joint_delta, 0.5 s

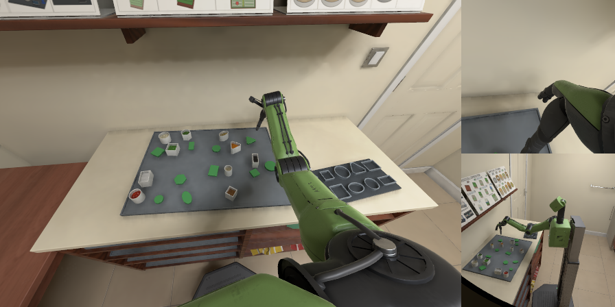R joints 49 21 63 -78 42, 707 -390 98, 17 14 -98, 65 -76 0, 96, tips 15 -12 123, 23 106 124, 6 106 125, -10 40 66. Torso joints 689. Base. Head -18 48. Camera 125 -25 592, 64 -21 -74, -31 -95 0

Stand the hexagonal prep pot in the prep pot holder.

R499500501500500500t500500500i499500500m499500500r500500500 B500500670 E501500
